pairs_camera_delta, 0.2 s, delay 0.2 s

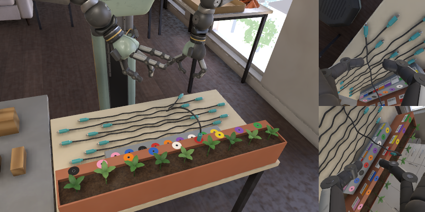R -50 -102 836, 56 71 42, 76 -23 -61, 30, tips 0 -27 145, 23 103 129, 0 21 147, -23 101 130. L 123 -131 1063, -16 82 54, 84 41 -36, 30, tips 0 27 129, 23 -102 129, 0 -21 131, -23 -102 129. Base. Camera 711, 7 -76 -64

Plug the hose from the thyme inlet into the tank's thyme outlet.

R: position x=+1 y=+0 z=+0 rotation rx=+0.7 ry=+0.6 rz=+0.1 grip=-6 thumb thumb_x=+0 thumb_y=+4 thumb_z=-1 index index_x=+0 index_y=+0 index_z=+1 middle middle_x=+0 middle_y=+1 middle_z=+0 ring ring_x=+0 ring_y=+1 ring_z=-1 | L: position x=-15 y=+20 z=+37 rotation rx=+4.5 ry=+2.8 rz=-2.8 grip=-9 thumb thumb_x=+0 thumb_y=-4 thumb_z=+1 index index_x=+0 index_y=-1 index_z=+0 middle middle_x=+0 middle_y=+1 middle_z=+1 ring ring_x=+0 ring_y=+0 ring_z=+1 | base forward=+0 left=+0 turn_left=+0.0
